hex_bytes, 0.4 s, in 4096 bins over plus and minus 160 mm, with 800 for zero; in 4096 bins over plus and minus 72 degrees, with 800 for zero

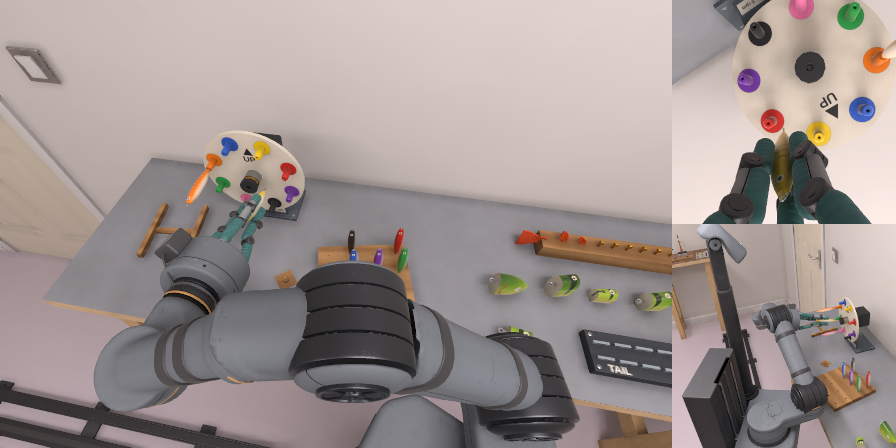R -145 439 373, 17 25 95, -97 19 13, 16. Base. Camera 667, 0 79 61, 100 0 0

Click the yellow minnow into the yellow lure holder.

6CA8E78D88486B47F7FFF800800800
